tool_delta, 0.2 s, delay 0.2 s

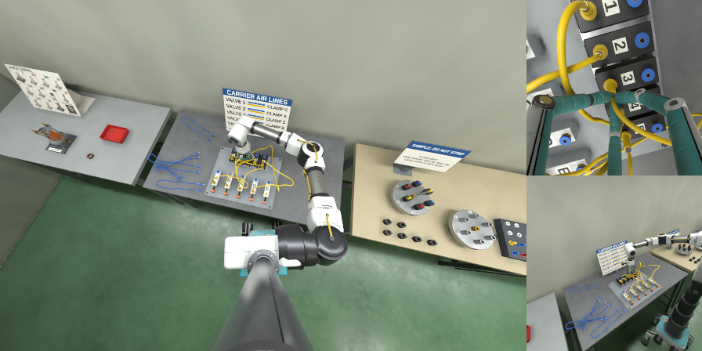R -101 1031 513, 8 100 5, 84 -10 53, 2, tips 0 -11 199, 6 3 200, -4 3 199. Base. Head -2 69. Camera 1141, 0 93 36, 100 0 0

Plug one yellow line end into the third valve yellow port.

R499500498500500500512t500494499i505503499m493504499
